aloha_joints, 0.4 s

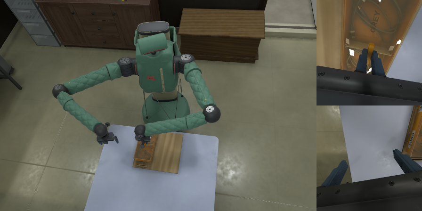R joints 107 62 -100 115 99 -92 -133, 688 -337 184, 0 0 -100, -8 100 0, 110. L joints 103 20 -105 110 -83 76 -101, 648 -89 78, 0 0 -100, -15 -99 0, 11. Torso joints 461. Base. Camera 1395 239 1889, -51 -11 -85, -3 99 -11
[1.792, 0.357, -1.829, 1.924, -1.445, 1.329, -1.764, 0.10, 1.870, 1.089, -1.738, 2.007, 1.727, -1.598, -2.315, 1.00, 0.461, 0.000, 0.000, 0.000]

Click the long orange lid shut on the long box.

[1.781, 0.353, -1.840, 1.923, -1.466, 1.320, -1.758, 0.01, 1.868, 1.088, -1.739, 2.003, 1.728, -1.597, -2.318, 1.00, 0.460, 0.000, 0.000, 0.000]
